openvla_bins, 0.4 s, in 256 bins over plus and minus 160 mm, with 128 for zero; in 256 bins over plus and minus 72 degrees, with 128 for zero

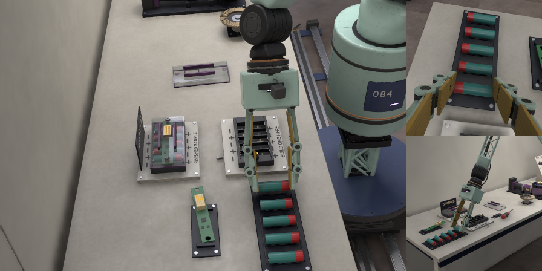R 156 96 1187, 7 98 17, -100 7 1, 69. Camera 933, -6 -73 -68

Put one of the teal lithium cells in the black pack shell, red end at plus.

116 69 152 130 128 128 86
